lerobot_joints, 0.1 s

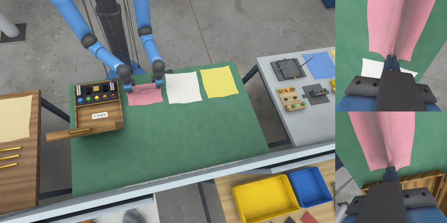R joints -35 19 82 -2 -97 -56, 479 57 71, 7 1 -100, 100 2 7, 3. L joints 6 5 101 1 -101 -95, 475 257 72, 7 0 -100, -100 -1 -7, 3. Torso joints 801. Base. Camera 1042 128 1166, -32 13 -94, 20 98 7
{"right_j1.pos": -35.2, "right_j2.pos": 18.6, "right_j3.pos": 81.9, "right_j4.pos": -2.0, "right_j5.pos": -96.8, "right_j6.pos": -56.2, "right_grip.pos": 3, "left_j1.pos": 6.2, "left_j2.pos": 4.7, "left_j3.pos": 100.7, "left_j4.pos": 0.5, "left_j5.pos": -101.4, "left_j6.pos": -95.3, "left_grip.pos": 3, "t1.pos": 800.6, "forward.pos": 0.0, "left.pos": 0.0, "turn_left.pos": 0.0}

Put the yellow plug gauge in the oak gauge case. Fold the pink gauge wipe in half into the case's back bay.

{"right_j1.pos": -36.2, "right_j2.pos": 16.8, "right_j3.pos": 89.1, "right_j4.pos": -4.3, "right_j5.pos": -98.7, "right_j6.pos": -55.3, "right_grip.pos": 6, "left_j1.pos": 6.6, "left_j2.pos": 3.3, "left_j3.pos": 107.0, "left_j4.pos": 1.3, "left_j5.pos": -102.3, "left_j6.pos": -95.5, "left_grip.pos": 0, "t1.pos": 800.6, "forward.pos": 0.0, "left.pos": 0.0, "turn_left.pos": 0.0}
